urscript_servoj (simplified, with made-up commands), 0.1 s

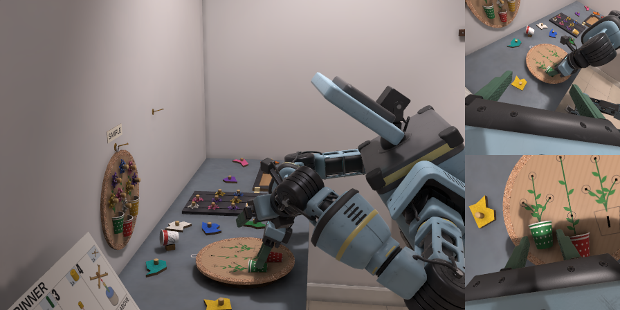R joints 119 -10 -86 84 -118 95 91, 495 144 848, 39 1 -92, 1 -100 0, 52. L joints 65 82 -3 113 124 -72 150, 465 341 1049, 40 -71 -58, -86 -50 1, 110. Torso joints 307. Base. Camera 352 1472 1506, 16 -95 -26, -99 -16 -1
right: servoj([2.0767, -0.1724, -1.4938, 1.4666, -2.0612, 1.6618, 1.5874])
right: rq_move(135)
left: servoj([1.1363, 1.4378, -0.0463, 1.9735, 2.1585, -1.2583, 2.6239])
left: rq_move(0)
set_torso([0.307])
set_base([0.000, 0.000, 0.0000])

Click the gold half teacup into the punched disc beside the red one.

right: servoj([2.1188, -0.0990, -1.4435, 1.5430, -2.0166, 1.7085, 1.5732])
left: servoj([1.1415, 1.4358, -0.0505, 1.9741, 2.1560, -1.2593, 2.6262])
